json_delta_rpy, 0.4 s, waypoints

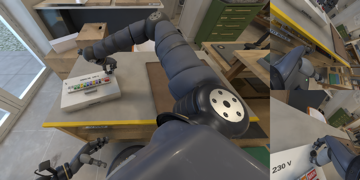R 600 -277 81, 1 -1 -100, 35 -94 1, 33, tips 15 23 125, 24 71 126, 6 70 125, -10 41 61, -22 39 55. L 236 9 23, -60 -78 -18, -76 49 42, 96, tips 15 12 123, 21 -106 124, 4 -106 125, -13 -107 122, -28 -104 102. Base. Head -43 53. Camera 105 -50 545, 44 -41 -80, -68 -73 0

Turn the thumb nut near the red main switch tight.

{"right": {"position": {"x": -0.7, "y": 2.5, "z": -1.2}, "rotation": {"roll": 0.3, "pitch": 0.5, "yaw": 51.7}, "thumb": {"thumb_x": 0.0, "thumb_y": 0.3, "thumb_z": 0.0}, "index": {"index_x": 0.2, "index_y": -0.2, "index_z": 0.2}, "middle": {"middle_x": 1.0, "middle_y": 0.0, "middle_z": 0.0}, "ring": {"ring_x": 0.1, "ring_y": -0.6, "ring_z": 4.3}, "little": {"little_x": 1.1, "little_y": -0.7, "little_z": 3.3}}, "left": {"position": {"x": -0.2, "y": -0.4, "z": -0.2}}, "head": {"pan": 0.1, "tilt": 0.0}}
